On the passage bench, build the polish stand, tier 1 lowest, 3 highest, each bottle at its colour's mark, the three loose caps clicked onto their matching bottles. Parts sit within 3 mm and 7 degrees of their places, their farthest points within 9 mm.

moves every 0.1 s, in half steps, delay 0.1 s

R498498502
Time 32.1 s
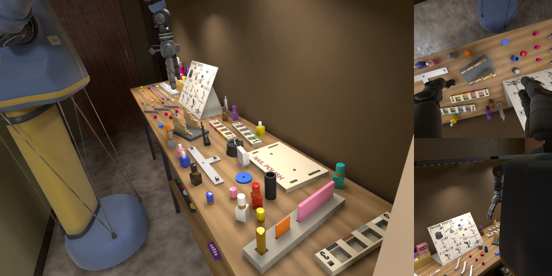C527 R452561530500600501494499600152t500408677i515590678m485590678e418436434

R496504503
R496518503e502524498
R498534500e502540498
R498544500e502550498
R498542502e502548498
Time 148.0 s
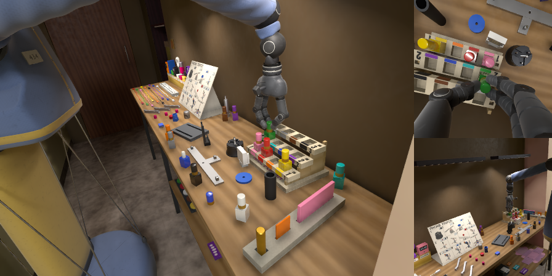C527 R543593445497600503443495582009t500484675i515516678m485516677e470470371

Rt500498500i500502500m500502500
Rt500497500i500503500m500503500
Rt500497500i500504500m500504500
Rt500492500i500509500m500508500
Rt500492501i500510501m500510501
hold
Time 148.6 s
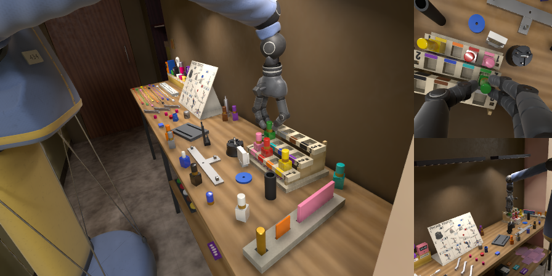C527 R543594445497600503443495582025t500476676i515524678m485524677e470470371

Rt500497501i500503500m500502501
hold
R498484502i500499500e502492510
R498460502t500499500
R491442508
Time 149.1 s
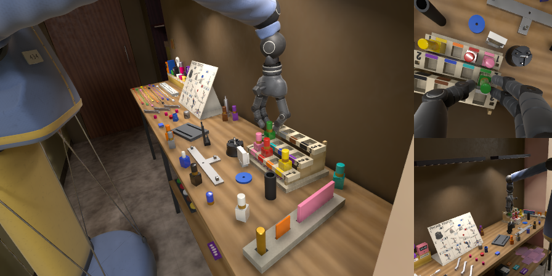C527 R543590445497600503443495582030t500473677i515526678m485526678e470467372

R476440512
R452458527498498500500
R427480546498494500500
R401500562498492500500e498494500
R387508571500490500500
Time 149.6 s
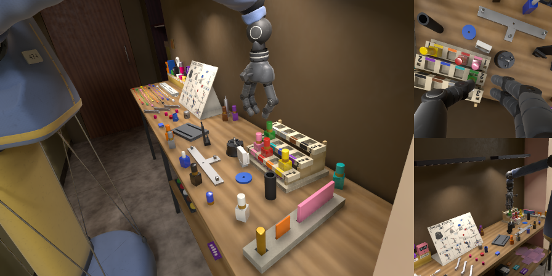C527 R529582453497600502440497580031t500472677i515526678m485526678e468461369

R379508575500488500500
R375508575500486500500
R375508575498486500500e509504529
R376510577498484500500e511502539
R376508577500484502500e512504543
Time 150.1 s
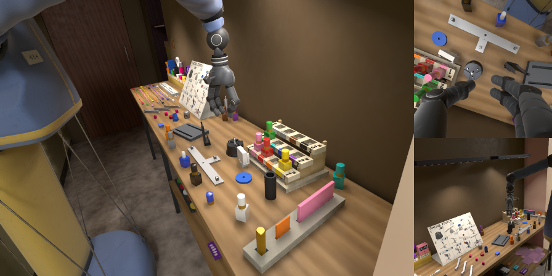C527 R498585472499600501431499572031t500472677i515526678m485526678e470461374

R376510577500484502500e513510550
R377508575500484500500e513506559
R375510575498484500500e514510569
R377506575498486500500e513508575
R378506577500486500500e511510583
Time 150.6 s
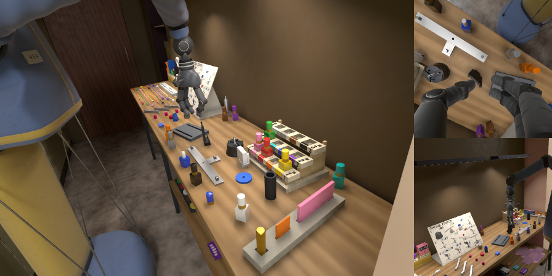C527 R466587491500600500421500562031t500472677i515526678m485526678e473462392

R381508574500488500500e508510590
R382510570500488500500e506512590
R397520561500490500500
R423540546500492502500
R452554529
